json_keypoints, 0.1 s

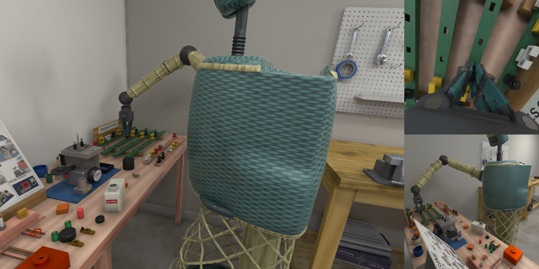R 832 -324 80, 0 -1 -100, 98 21 0, 9. Base. Camera -151 749 529, 36 -88 -29, -91 -40 7
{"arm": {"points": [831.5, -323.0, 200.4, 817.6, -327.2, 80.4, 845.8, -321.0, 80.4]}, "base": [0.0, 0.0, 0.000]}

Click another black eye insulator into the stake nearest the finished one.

{"arm": {"points": [831.5, -321.5, 195.9, 822.0, -324.7, 75.9, 841.6, -320.4, 75.9]}, "base": [-0.1, 0.0, 0.000]}
